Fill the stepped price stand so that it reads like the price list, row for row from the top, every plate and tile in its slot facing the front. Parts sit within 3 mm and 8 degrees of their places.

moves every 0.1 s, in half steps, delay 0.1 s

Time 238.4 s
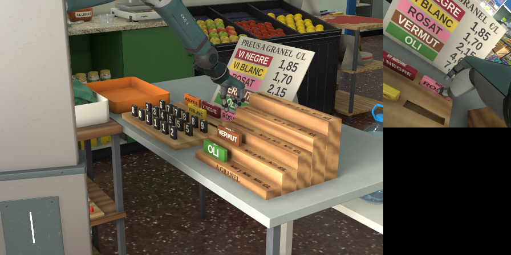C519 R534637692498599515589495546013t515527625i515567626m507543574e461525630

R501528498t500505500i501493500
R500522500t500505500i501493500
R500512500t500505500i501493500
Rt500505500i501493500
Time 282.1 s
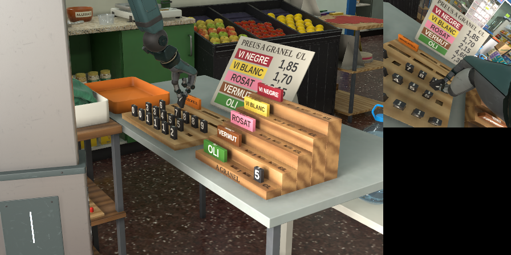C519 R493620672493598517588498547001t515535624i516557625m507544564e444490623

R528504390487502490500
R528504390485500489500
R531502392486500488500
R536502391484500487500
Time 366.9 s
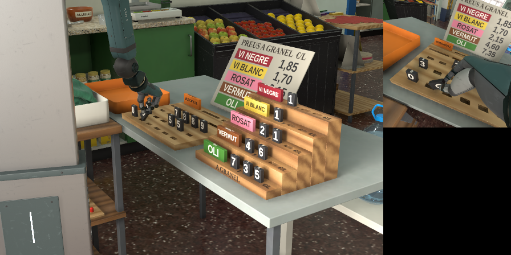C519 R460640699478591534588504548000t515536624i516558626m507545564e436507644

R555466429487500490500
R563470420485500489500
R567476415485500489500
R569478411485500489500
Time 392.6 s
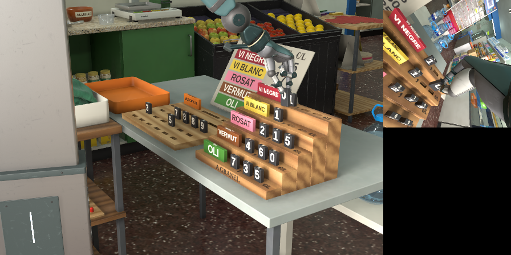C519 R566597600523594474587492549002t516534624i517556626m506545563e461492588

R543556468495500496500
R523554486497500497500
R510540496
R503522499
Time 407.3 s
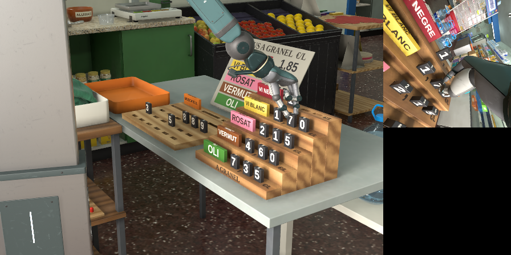C519 R568612602526593474585491551009t515531625i515564626m507544565e469503589

R459434531505500504500m499501504
R440446551510500506500t501501500m500501503
R428476566511502509500m500500502
R424502575513502510500m500500502
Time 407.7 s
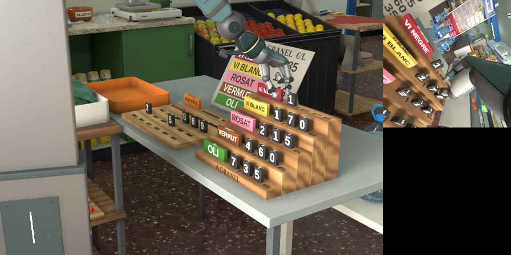C519 R560599608524594477586490551015t515526625i515567626m506544571e461492591

R425522577514502512500m500500502
R426532580514500512500
R426534580513500510500m500500502
R424536579515500511500
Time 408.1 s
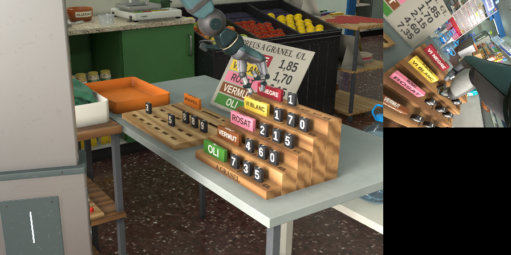C519 R544602623517598487587492549013t515527624i515567626m506544573e455487597

R424536579515502511500
R426536580515500511500
R426534580515500511500
R426534580515500511500
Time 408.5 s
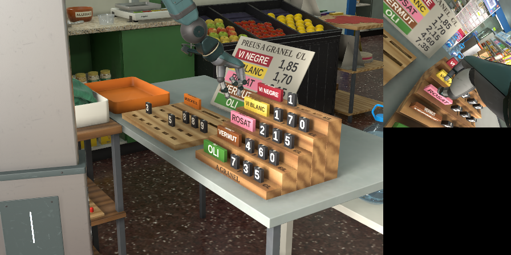C519 R529610640510599497588493548013t515527624i515567626m506544574e453488604

R424536579515500511500
R424536581515500511500
R424536581515500511500
R424534581515500511500
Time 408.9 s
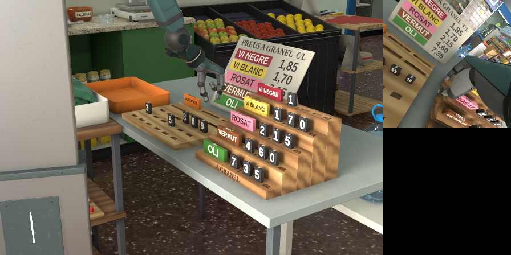C519 R514617656503600507588494547013t515527624i515567626m506544574e451490613

R424536579515500511500
R424536579515500511500
R424538579515500511500
R428540576516500509500
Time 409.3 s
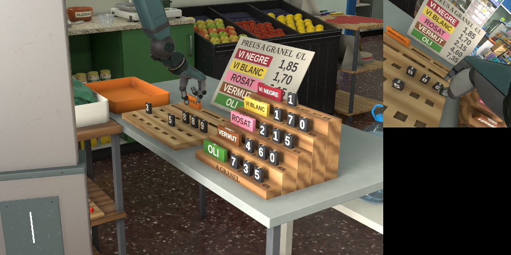C519 R500624670497599516589495546013t515527624i515567626m506544574e448495623

R434542566514500508500
R445542555512500507500
R463536539509500506500
R478530523506500502500
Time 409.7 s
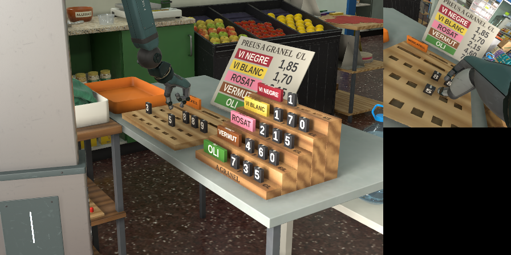C519 R485633686490596527589496546013t515527624i515567626m506544574e445502633

R489518511504500502500
hold
hold
hold
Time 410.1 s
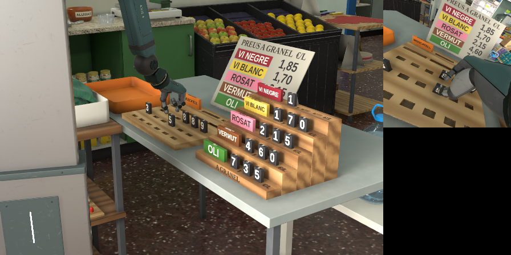C519 R482637689489595529589497545013t515527624i515567626m506544574e445506636

hold
R499510502t500505500i501493500
R497520501
R497526501t500505500i501493500
R500522500t500505500i501493500
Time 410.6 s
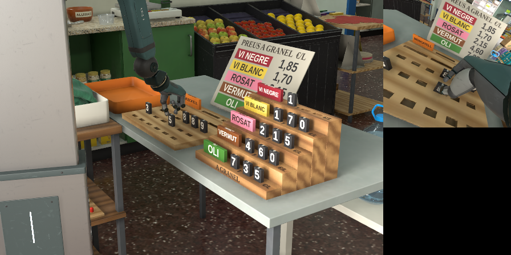C519 R482640689489595529589497546007t515531625i516561626m506544574e446508637

Rt500505500i501493500
R500504500t500505500i501493500
Rt500502499i501495498
Rt500506497i501492496m500500497
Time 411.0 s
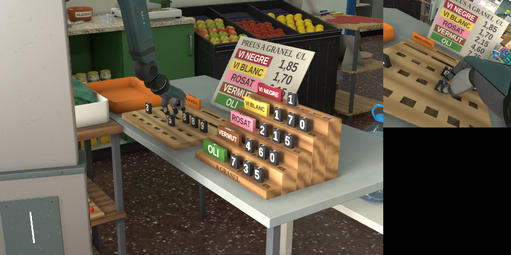C519 R482642690489595529589496546002t515534625i516558627m506544574e446510638

Rt500507497i501492496
Rt501510497i501491497m500500497
R501498498m500500497
R505494493m500500497
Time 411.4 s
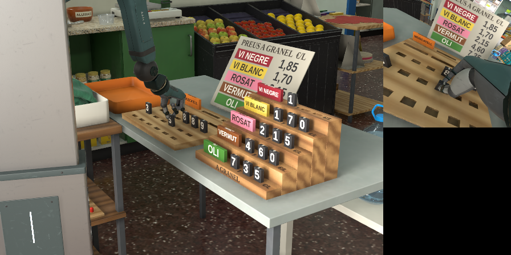C519 R482642690489595529589497546002t515534624i516556625m506544572e446510638

R510492487498500499500
R511494483496500498500m500500497
R511496483496500498500
R509502484
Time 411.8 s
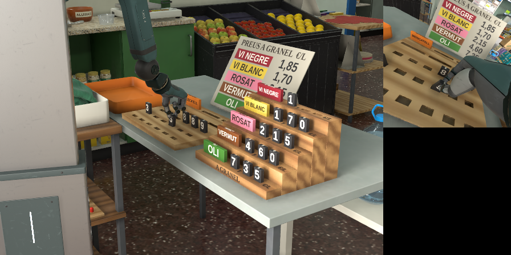C519 R483641687489595528589497546001t515534624i516556626m506544569e447509637

R509506484497500497500m500500497
R508510486
R506510490
R504502495m500501498
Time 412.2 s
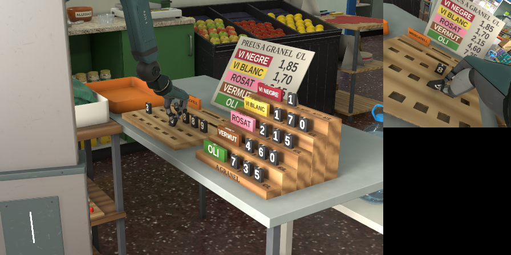C519 R485642684491596526589496546001t515534624i516556626m506544565e448509635

R503488499
R501472498
R502458496
R507436494498500499500
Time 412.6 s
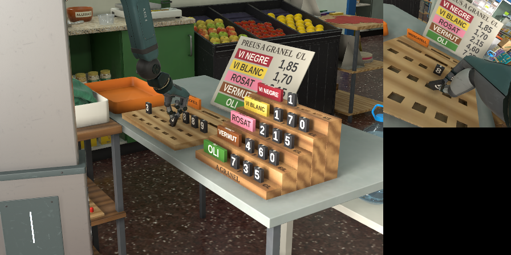C519 R486640684491596526589496546002t515534624i516556626m506545564e448508635

R513418490496500498500
R526406478494500498500
R538406466491500496500
R554416453490500494500
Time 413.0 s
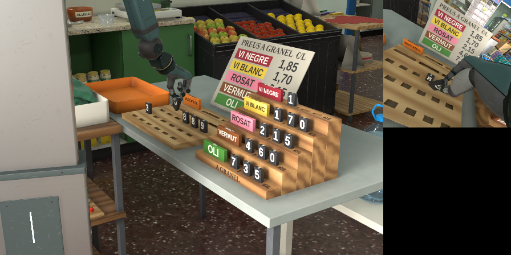C519 R490622680493597524589496545002t515534624i516556626m506545564e444495628

R566430445486500492500
R576448436484500491500
R583464430484500491500
R586472427485500489500
